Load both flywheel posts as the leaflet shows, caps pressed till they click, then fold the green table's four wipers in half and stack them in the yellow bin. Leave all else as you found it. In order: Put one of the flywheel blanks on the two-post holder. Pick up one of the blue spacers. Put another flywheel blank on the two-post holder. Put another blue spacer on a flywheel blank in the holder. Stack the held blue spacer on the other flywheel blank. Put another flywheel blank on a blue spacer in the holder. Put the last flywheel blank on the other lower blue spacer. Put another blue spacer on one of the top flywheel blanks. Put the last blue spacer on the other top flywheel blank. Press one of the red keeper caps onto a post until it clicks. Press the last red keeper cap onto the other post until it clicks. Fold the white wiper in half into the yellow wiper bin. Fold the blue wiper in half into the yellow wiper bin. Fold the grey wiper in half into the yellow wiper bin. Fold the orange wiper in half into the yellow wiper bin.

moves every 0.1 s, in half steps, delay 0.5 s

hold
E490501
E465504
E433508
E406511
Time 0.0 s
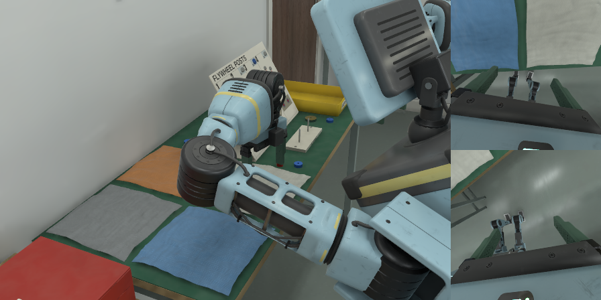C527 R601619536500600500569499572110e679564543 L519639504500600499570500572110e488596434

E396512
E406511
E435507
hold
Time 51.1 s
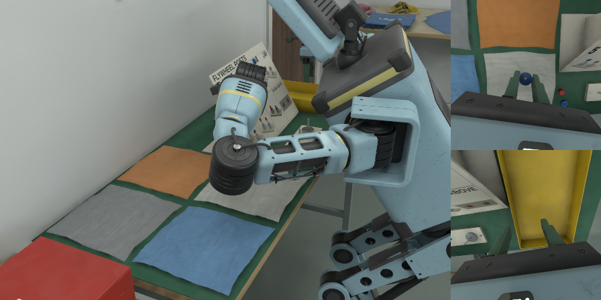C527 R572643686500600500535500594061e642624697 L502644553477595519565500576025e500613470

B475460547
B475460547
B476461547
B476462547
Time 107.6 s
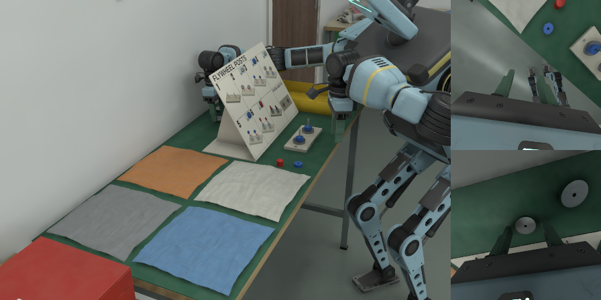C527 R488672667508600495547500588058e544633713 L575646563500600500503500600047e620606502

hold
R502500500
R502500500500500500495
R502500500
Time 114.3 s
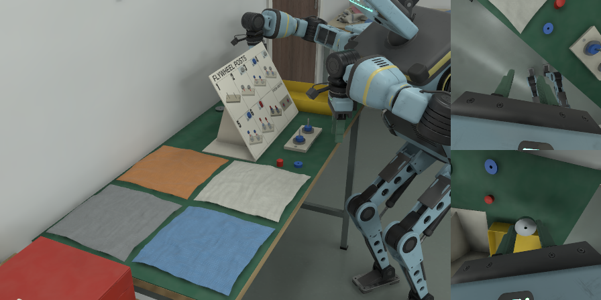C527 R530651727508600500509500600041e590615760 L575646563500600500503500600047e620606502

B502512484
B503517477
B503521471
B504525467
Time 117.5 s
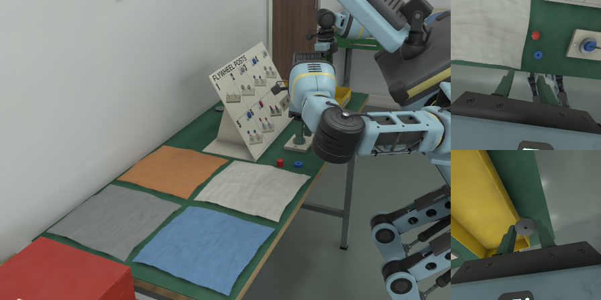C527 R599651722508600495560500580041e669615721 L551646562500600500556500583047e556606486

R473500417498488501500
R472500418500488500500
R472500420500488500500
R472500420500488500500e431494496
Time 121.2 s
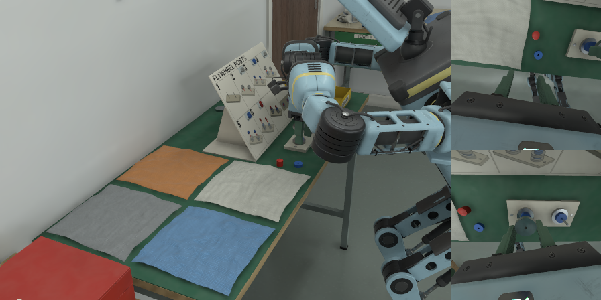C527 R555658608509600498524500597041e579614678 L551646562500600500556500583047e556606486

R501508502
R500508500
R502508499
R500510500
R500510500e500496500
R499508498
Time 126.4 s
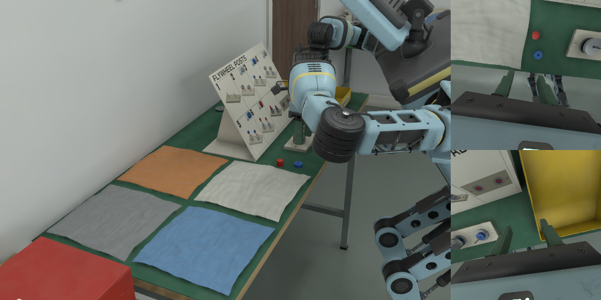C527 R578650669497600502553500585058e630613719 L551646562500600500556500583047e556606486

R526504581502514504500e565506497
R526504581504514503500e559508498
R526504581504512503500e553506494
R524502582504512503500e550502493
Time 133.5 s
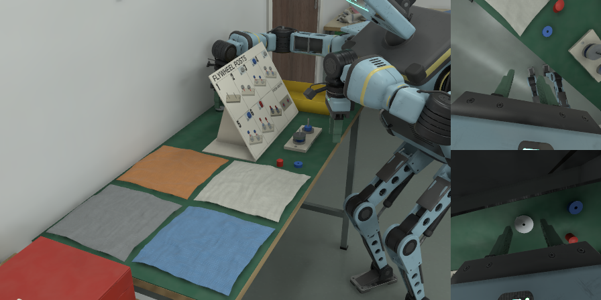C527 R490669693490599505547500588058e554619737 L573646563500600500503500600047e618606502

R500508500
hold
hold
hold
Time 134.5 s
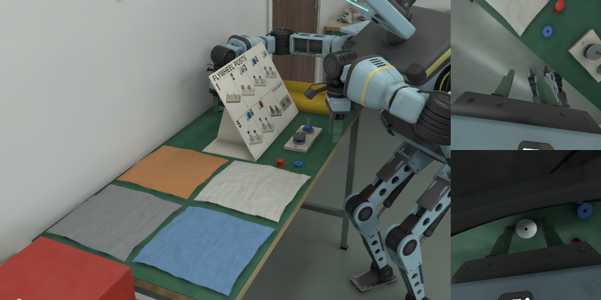C527 R489673692490599505547500588058e554620736 L573646563500600500503500600047e618606502

R500500500500500500495
hold
R500500500500500500495
hold
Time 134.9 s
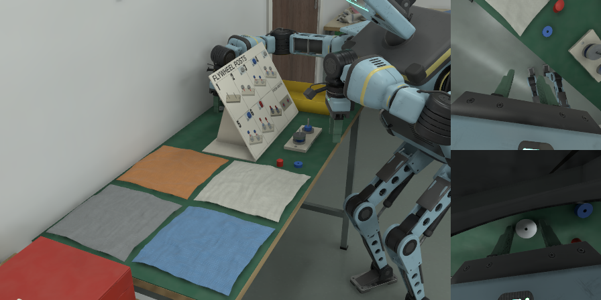C527 R489673692490599505547500588048e554620736 L573646563500600500503500600047e618606502

R500500500500500500495
hold
R500500500500500500495
hold
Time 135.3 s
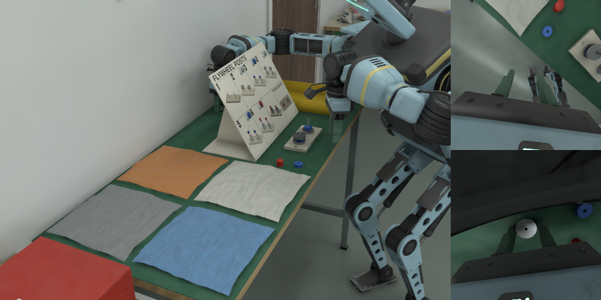C527 R489673692490599505547500588042e554620736 L573646563500600500503500600047e618606502

hold
R504492502
R507484509
R514476520500502500500
R522472533
R531476548
R535482559
R539484561500498498500
R539484559500496498500
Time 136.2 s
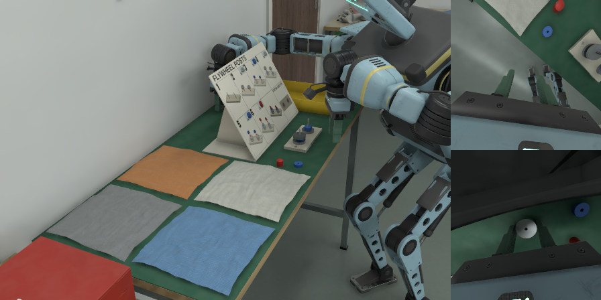C527 R489672693490599505547500588041e554620737 L573646563500600500503500600047e618606502

R542484557500496500500
R542484555500494500500
R542482553500492498500
R544480550500490498500
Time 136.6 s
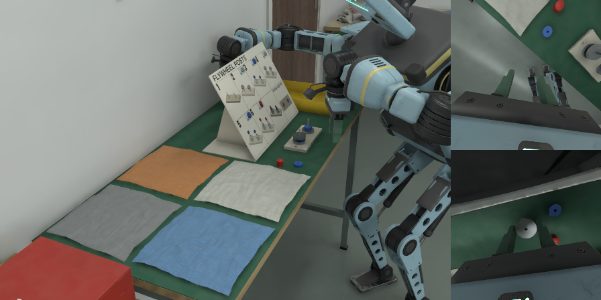C527 R496667703490599505547500588041e562618745 L573646563500600500503500600047e618606502

R548476538500484500500
R550470524498476500500
R550466520500472498500e548500522
R550468518500472498500e544506517
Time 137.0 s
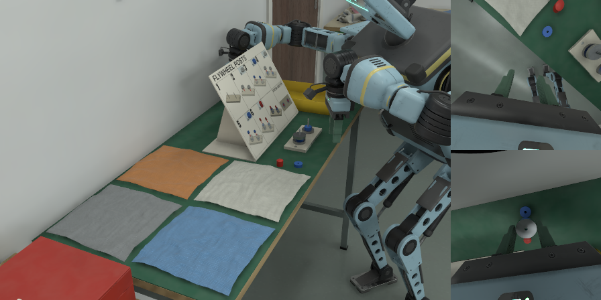C527 R505663715490599505544500590041e574617754 L573646563500600500503500600047e618606502

R541474515500476500500
R529480511500484500500
R515490506500492498500
hold
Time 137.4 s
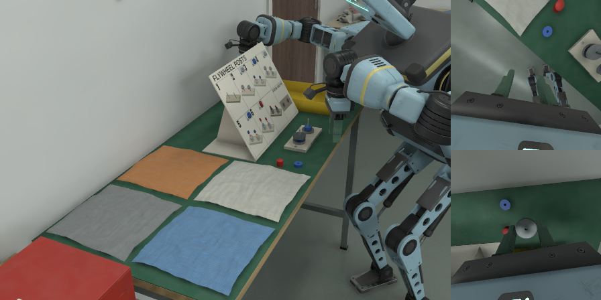C527 R515658724489599503532500595041e586615760 L573646563500600500503500600047e618606502

R498500500500500500500
hold
hold
B500503497
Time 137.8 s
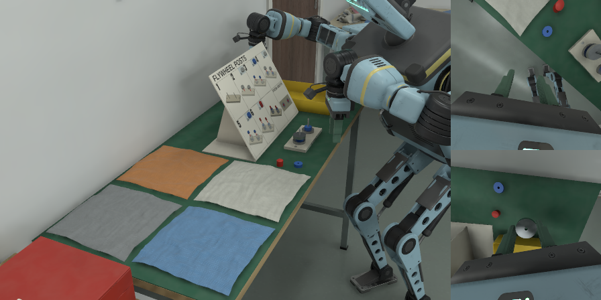C527 R525652727489599502515500599041e594616763 L574646563500600500503500600047e618606502

B501507491
B501512484
B502517478
B503521473
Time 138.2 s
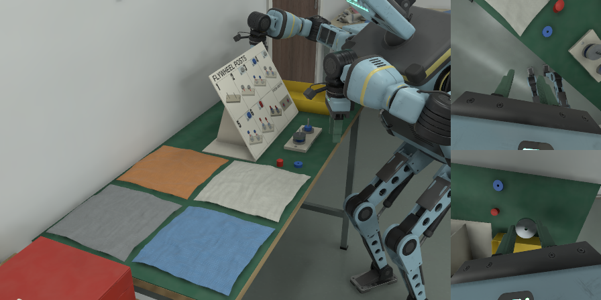C527 R525651727489599502514500599041e595616763 L573646563500600500503500600047e618606502

B503525468
B504528463
B504531459
B504533456
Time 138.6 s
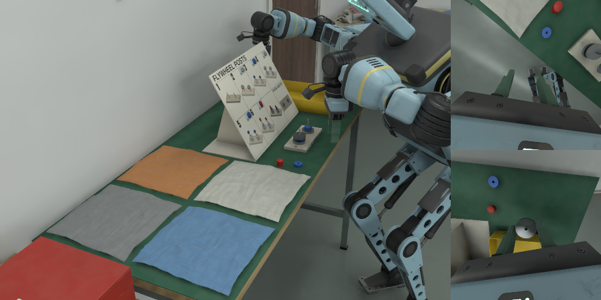C527 R528652728489599502517500599041e599616762 L572646563500600500505500600047e616606500

B505535454
B505535453
B505536452
R500500500 B505536453
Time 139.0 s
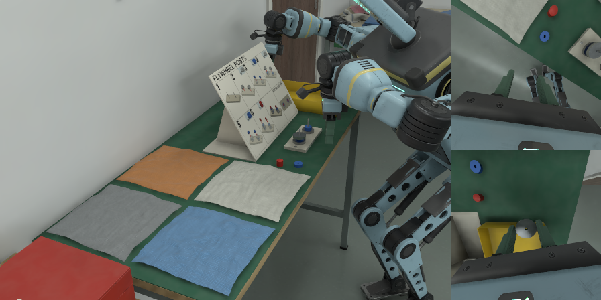C527 R541652730490599503526500597041e614616757 L569646561500600500515500599047e606606495

B505535454
B505533456
B505531459
B504528463
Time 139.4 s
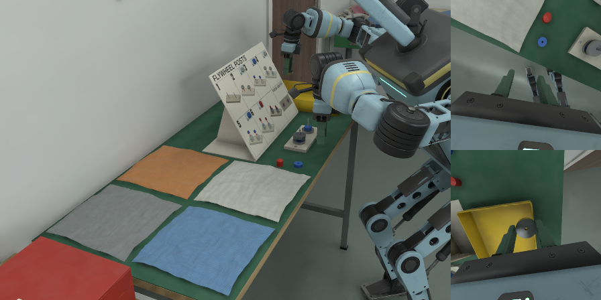C527 R562651731490599505541500591041e636616748 L563646560500600500530500595047e591606490

R500500500 B503524468
B502520473
B502516478
B501512484
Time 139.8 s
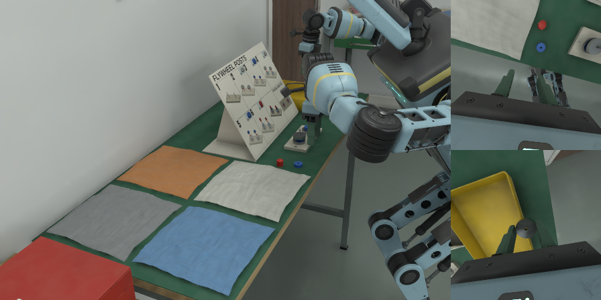C527 R579651730491599506552500585041e657616735 L558646560500600500542500591047e575606486

B501508490
hold
hold
hold
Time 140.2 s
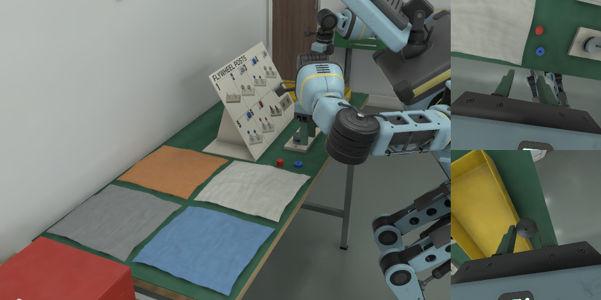C527 R593651727491599507561500579041e670616724 L554646560500600500552500586047e563606485

hold
hold
R496498482500498500500
R490500463500494500500
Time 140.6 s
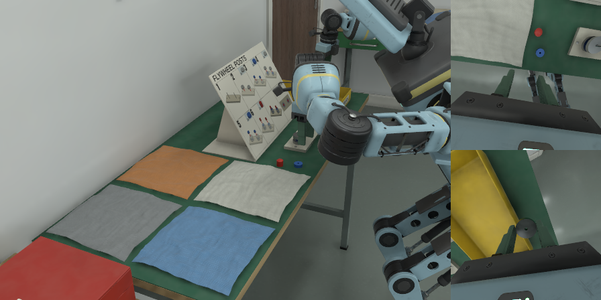C527 R596651726492599507563500577041e674616720 L553646560500600500554500584047e559606485

R483500442500492500500
R480498426500490500500
R479498420500488500500
R479498420500488500500
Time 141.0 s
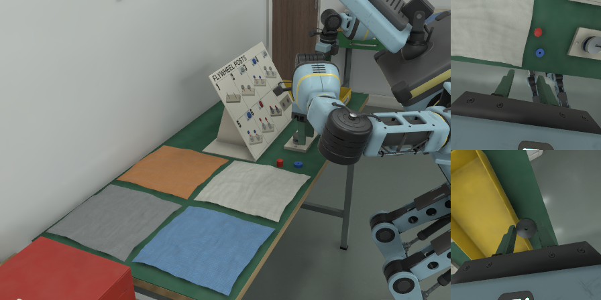C527 R596651725492599507563500578041e674616721 L553646560500600500554500584047e560606485

R477498420500490500500
R477498420500490500500
R476500419500488500500
R478500418498488501500
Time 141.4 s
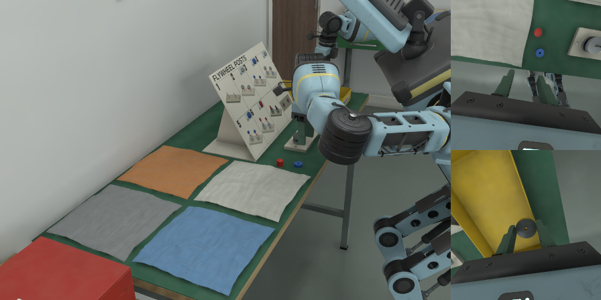C527 R592651711491599507558500582041e670615722 L553646560500600500554500584047e560606485

R479498420498488501500
R477498420500490500500e424496497
R474500419500490500500e417492491
R473502420500490500500e415496486
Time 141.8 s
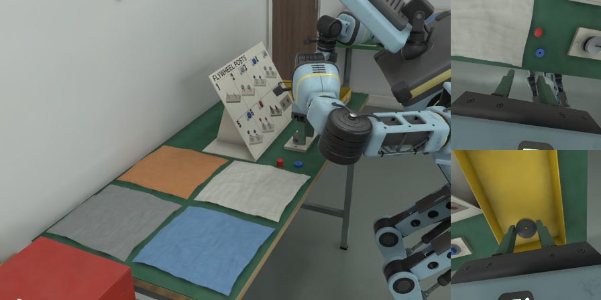C527 R587651694491599506551499586041e659615723 L553646560500600500554500584047e560606485

R471504421500492500500e412496480
R471504421500494500500
R471504421500494500500
R473504420498492501500
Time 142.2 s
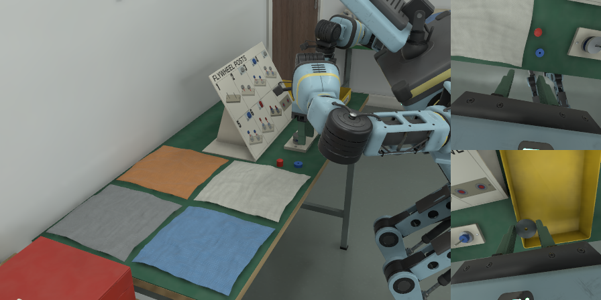C527 R582651676490599505543500590041e644615723 L553646560500600500554500584047e560606485

R473504422499492503500
R472504423501492502500
R471504421500492500500e422494445
R472504423500492500500e432490447
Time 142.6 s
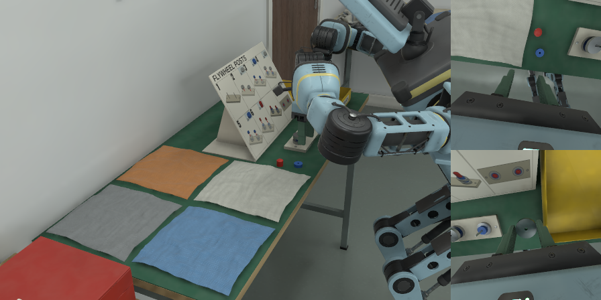C527 R575652658491599505538499593041e624614718 L553646560500600500554500584047e560606485

R478502437
R485502456498496501500
R493500479
R498500495
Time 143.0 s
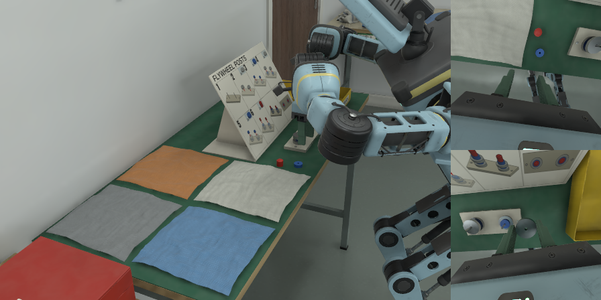C527 R569653640490599504532499595041e605614709 L553646560500600500554500584047e560606485

hold
hold
hold
R500506500
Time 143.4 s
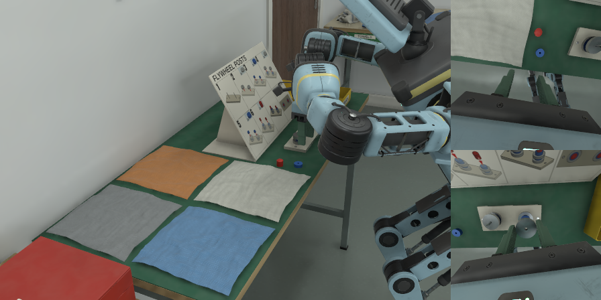C527 R564654628490599503528500596041e593612698 L553646560500600500554500584047e560606485

R500512500
R501514502
R501514502
hold
R500502500
hold
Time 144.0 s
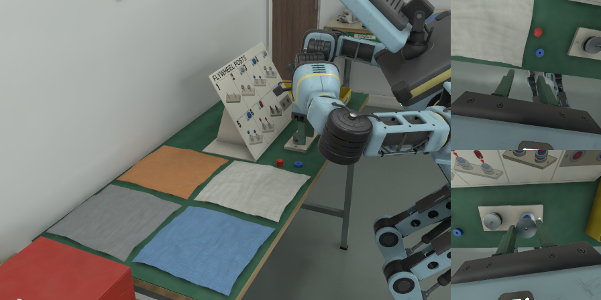C527 R564655628489599503528500596041e592613698 L553646560500600500554500584047e560606485

hold
hold
R500504500
R500506500
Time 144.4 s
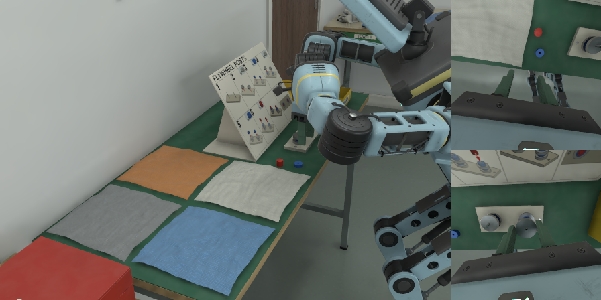C527 R564657628489599503528500596041e593614698 L553646560500600500554500584047e560606485

R500508500
R500508500
R500508500
R500510500
R500510500
R500508500
hold
